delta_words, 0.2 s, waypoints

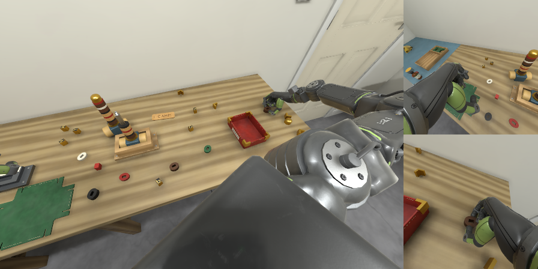R 328 542 555, -37 92 -12, -31 0 95, 13, tips 17 26 106, 18 65 108, 6 44 72, -10 40 64, -21 39 58. L -437 309 156, 16 92 36, 91 0 -41, 30, tips 16 -16 107, 16 -78 107, 6 -43 74, -10 -40 66, -21 -39 60. Base. Head -41 53. Camera 546, 0 80 60, 100 0 0

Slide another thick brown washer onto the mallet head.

R left 1 close 13t501507497i502491496m500500497r500500497l501500498 L right 0 tipaway 0 open 1t500500500i500500500m500500500r500500500l500500500 B500500500
